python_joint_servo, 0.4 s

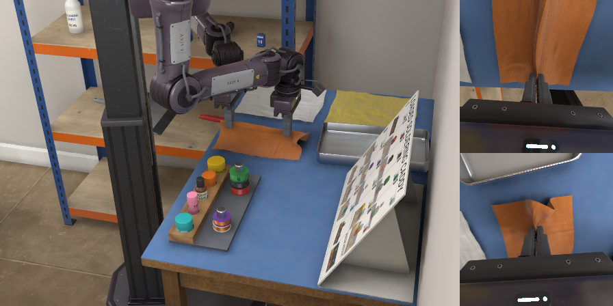R joints -7 5 -40 94 0 -85 60, 325 -11 827, 0 0 -100, -34 -94 0, 2. L joints -16 30 -56 112 -11 -79 52, 166 47 827, 0 0 -100, -34 -94 0, 2. Torso joints 884. Base. Camera 196 -1566 1755, -2 84 -54, 100 -1 -4
right.servo_j([-0.118, 0.096, -0.692, 1.641, 0.001, -1.488, 1.044])
right.gripper.move(0.002)
left.servo_j([-0.277, 0.516, -0.985, 1.962, -0.183, -1.376, 0.906])
left.gripper.move(0.002)
torso.move(0.884)
base.move(0.000, 0.000, 0.000)

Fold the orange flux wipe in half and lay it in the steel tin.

right.servo_j([-0.119, 0.100, -0.692, 1.739, 0.004, -1.580, 1.038])
right.gripper.move(0.003)
left.servo_j([-0.319, 0.514, -0.939, 2.067, -0.197, -1.464, 0.885])
left.gripper.move(0.003)
